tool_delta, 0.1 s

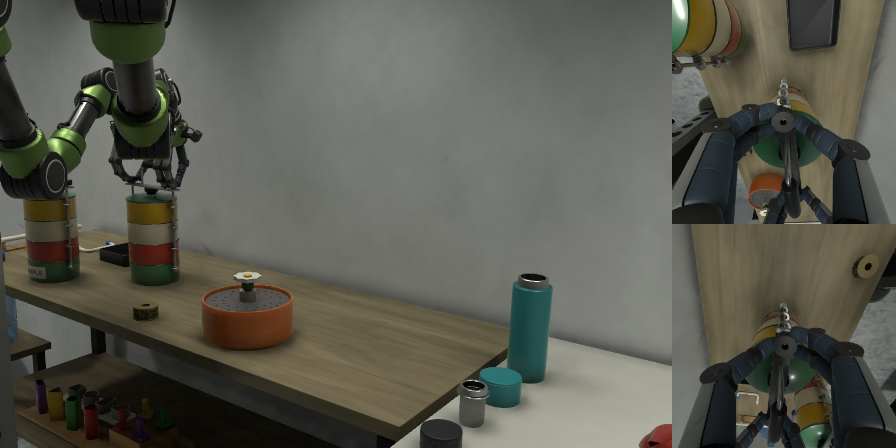R -391 259 1681, 0 100 -1, -36 -1 -93, 17, tips 0 -18 145, 12 15 147, -12 17 146. L -514 259 1764, -1 100 0, 74 1 68, 17, tips 0 19 144, 12 -15 146, -12 -16 146. Base. Camera 1322, 0 21 98, 100 -2 0

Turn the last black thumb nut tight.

R500499499501499561485t500508497i500492497m500494499 L500500499499499561485t500493498i500507498m500505498 B500500500
